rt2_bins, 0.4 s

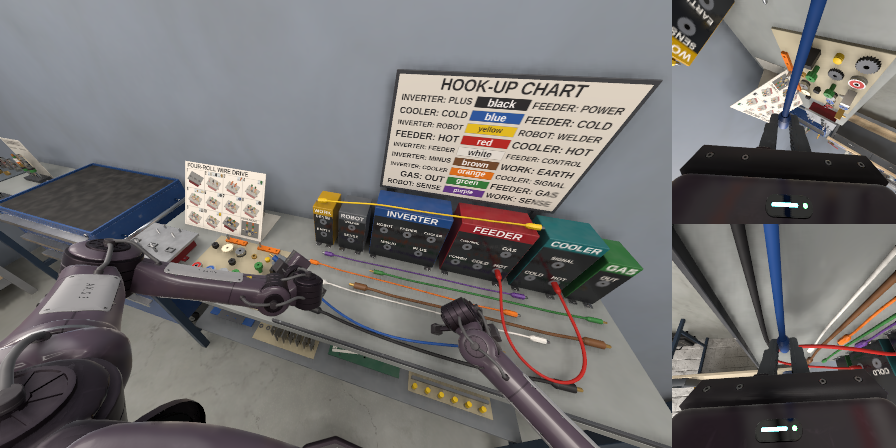R 495 -303 942, 12 -65 -75, 99 16 2, 16. L 496 332 1073, 54 74 -41, -82 35 -46, 16. Base. Camera 137 28 1608, 71 24 -66, 32 -95 0

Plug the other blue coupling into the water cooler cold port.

0 125 133 199 132 122 177 255 130 95 155 125 154 90 255 128 128 128
